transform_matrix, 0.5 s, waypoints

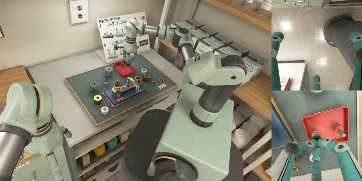R 483 -518 109, -1 0 -100, 25 -97 0, 2, tips 0 -7 145, 9 5 146, -9 4 146. L 380 246 271, 0 0 -100, 0 -100 0, 142, tips 0 82 147, 71 -41 147, -71 -41 147. Base. Camera 115 401 818, 21 -69 -69, -90 -42 14
right matrix: 0.969 0.247 -0.011 0.483 0.247 -0.969 0.001 -0.518 -0.010 -0.004 -1.000 0.109; gripper: 0.002; thumb: 0.000 -0.007 0.145; index: 0.009 0.005 0.146; middle: -0.009 0.004 0.146
left matrix: 1.000 0.000 -0.001 0.380 0.000 -1.000 0.001 0.246 -0.001 -0.001 -1.000 0.271; gripper: 0.142; thumb: 0.000 0.082 0.147; index: 0.071 -0.041 0.147; middle: -0.071 -0.041 0.147
base: 0.000 0.000 0.000

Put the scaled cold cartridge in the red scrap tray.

right matrix: 0.973 0.233 -0.002 0.484 0.233 -0.973 -0.004 -0.520 -0.003 0.004 -1.000 0.078; gripper: 0.016; thumb: 0.000 0.011 0.134; index: -0.017 -0.009 0.126; middle: 0.014 -0.008 0.128
left matrix: 1.000 0.000 0.000 0.379 0.000 -1.000 0.000 0.246 0.000 0.000 -1.000 0.271
